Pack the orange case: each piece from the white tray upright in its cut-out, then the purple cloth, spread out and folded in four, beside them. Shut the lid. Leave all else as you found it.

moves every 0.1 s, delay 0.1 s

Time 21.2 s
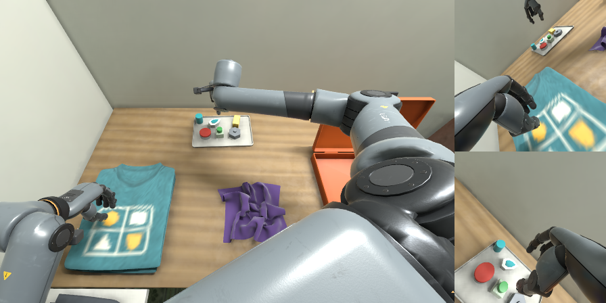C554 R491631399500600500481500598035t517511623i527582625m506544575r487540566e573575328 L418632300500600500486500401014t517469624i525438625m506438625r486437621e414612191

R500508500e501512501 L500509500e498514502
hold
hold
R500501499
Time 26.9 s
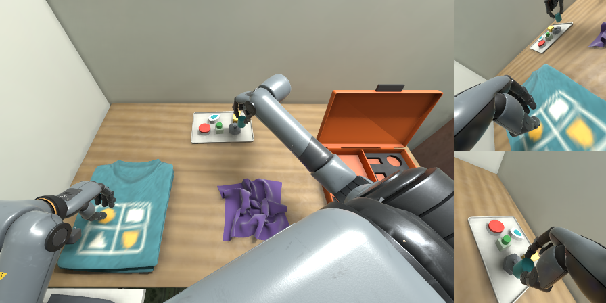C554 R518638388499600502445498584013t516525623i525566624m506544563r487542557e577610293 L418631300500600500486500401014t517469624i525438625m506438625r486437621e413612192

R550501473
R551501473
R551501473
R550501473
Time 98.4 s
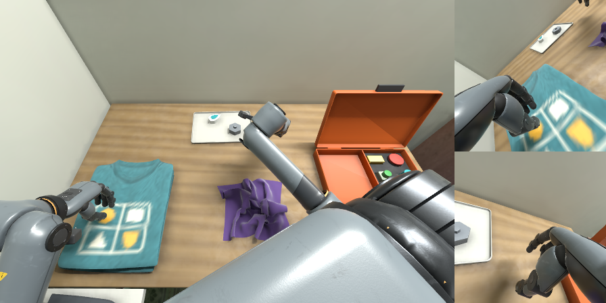C554 R540643372501600502559498581038t517509624i527583625m506544575r487540566e572618275 L418631300500600500486500401014t517469624i525438625m506438625r486437621e414612191

R456498531501484500500
R456498531501484501500
R457498531500485501500
R457498532500485500500e481490533
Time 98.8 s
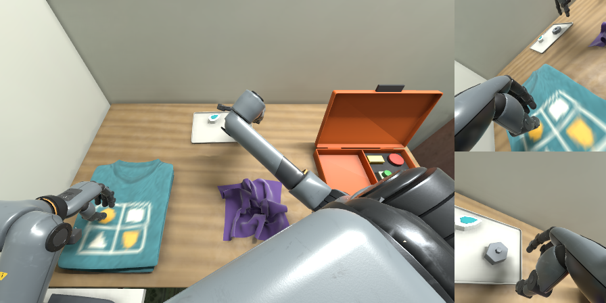C554 R521643386500600502538498592038t517509624i527583625m506544575r487540566e564617290 L418631300500600500486500401014t517469624i525438625m506438625r486437621e414612191

R456498532501484500500e481488532
R456498531501484500500e479486530
R456499531500484501500
R457499530500485501500
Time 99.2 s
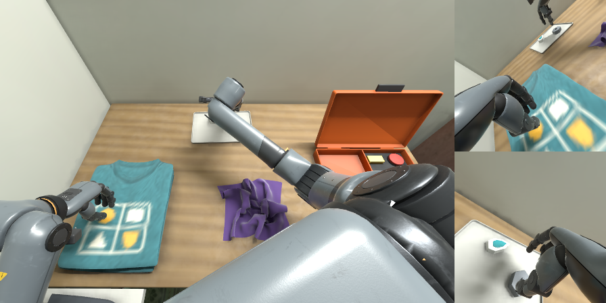C554 R502642400501600501515499599038t517509624i527583625m506544575r487540566e555612304 L418631300500600500486500401014t517469624i525438625m506438625r486437621e413612191

R464499525501487501500
R472498519501490501500
R485499510501494501500
R495500503
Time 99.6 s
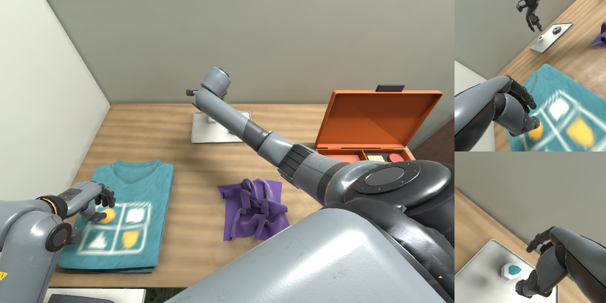C554 R489642409500600501499499600038t517509624i527583625m506544575r487540566e545605314 L418631300500600500486500401014t517469624i525438625m506438625r486437621e414612191

hold
hold
hold
R500500500
R500507500500501500500t500504500i500496500
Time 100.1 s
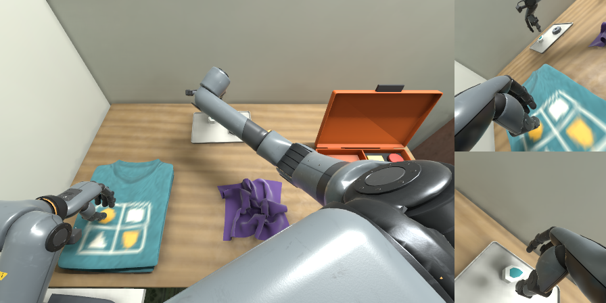C554 R487642410500600502497498600038t517509624i527583625m506544575r487540566e544604315 L418631300500600500486500401014t517469624i525438625m506438625r486437621e413612191

R499519500499503500500
R498528499499504500500i500496500
R499529500t500503500i500495500
R500525499t500503500i500495500
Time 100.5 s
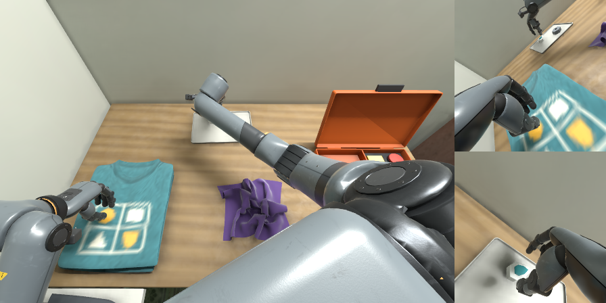C554 R487649410500600501501499600033t517512624i526579625m506544575r487540566e541605314 L418631300500600500486500401014t517469624i525438625m506438625r486437621e413612192

R500516499t500503500i500494500
R500508500501500500500t500504500i500494500
R500503500t500504500i500494500
Rt500504500i500493500
